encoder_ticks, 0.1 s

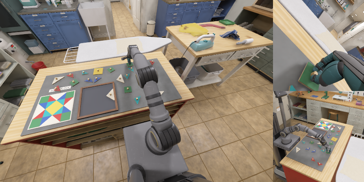R joints -8 51 -12 55 13 36 -4, 701 31 37, 3 0 -100, 100 0 3, 7, tips 12 28 105, 18 48 106, 3 47 105. Torso joints 492. Base. Head -14 54. Camera 11 141 574, 56 -14 -81, -25 -97 0
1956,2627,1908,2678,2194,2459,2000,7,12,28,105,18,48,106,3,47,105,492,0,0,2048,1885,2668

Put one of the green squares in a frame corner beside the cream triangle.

1937,2586,1893,2692,2182,2486,2022,0,13,32,104,17,44,104,3,47,105,492,0,0,2048,1885,2667
